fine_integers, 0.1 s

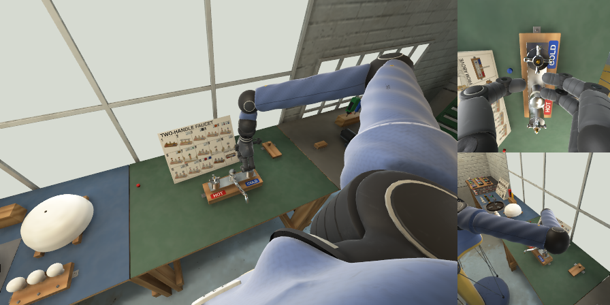R 572 -458 149, 1 0 -100, -96 28 -1, 25, tips 0 -25 159, 15 23 160, -15 23 160. Base. Camera 120 -57 850, 58 -40 -71, -57 -82 0
57241,-45797,14878,-18773,25024,-83,2518,0,-2464,15886,1517,2316,16020,-1517,2292,16032,0,0,0

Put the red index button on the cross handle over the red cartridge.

59885,-40588,15224,-18844,25015,0,2519,0,-2395,15894,1517,2248,16004,-1517,2224,16016,-1,-2,-4
